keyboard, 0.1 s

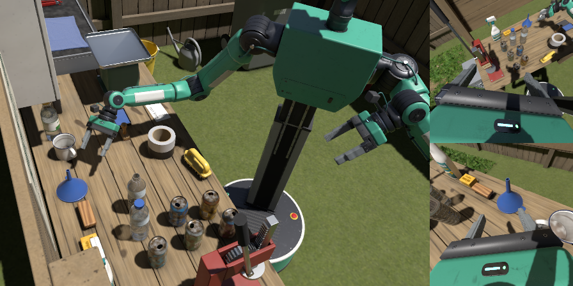R -315 1123 972, -28 61 -74, -94 1 35, 75. L 420 697 685, -73 67 -15, 7 29 96, 110. Camera 1259, 10 72 69, 99 -14 0

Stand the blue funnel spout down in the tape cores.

R> a17 f1 s14 k1 q2
